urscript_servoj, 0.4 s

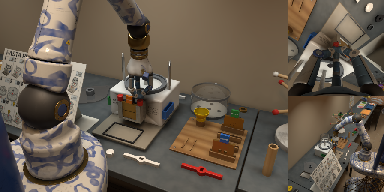R joints 15 23 -4 115 2 42 -106, 446 -126 161, 0 0 -100, 7 100 0, 0, tips 0 -3 145, 5 5 145, -6 5 145. Torso joints 571. Base. Camera -427 -347 654, 85 20 -48, 22 -97 -2
servoj([0.2599, 0.3935, -0.0677, 2.0134, 0.0416, 0.7398, -1.8563])
rq_move(255)
set_thumb([0.000, -0.003, 0.145])
set_index([0.005, 0.005, 0.145])
set_middle([-0.006, 0.005, 0.145])
set_torso([0.571])
set_base([0.000, 0.000, 0.0000])

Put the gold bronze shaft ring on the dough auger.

servoj([0.2863, 0.3965, -0.0784, 1.9382, 0.0445, 0.8130, -1.9142])
rq_move(195)
set_thumb([0.000, 0.019, 0.130])
set_index([-0.022, -0.012, 0.122])
set_middle([0.021, -0.012, 0.122])
set_base([0.000, 0.000, -0.0002])
